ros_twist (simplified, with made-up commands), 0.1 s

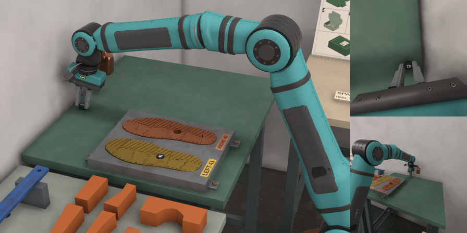R 901 44 22, 20 4 -98, 96 18 20, 21. Camera -86 1304 930, 40 -76 -52, -89 -46 -1

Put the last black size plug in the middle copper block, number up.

twist: {linear: {x: 0.000, y: 0.000, z: 0.006}, angular: {x: 0.00, y: 0.00, z: 0.00}}
gripper: {position: 0.000}
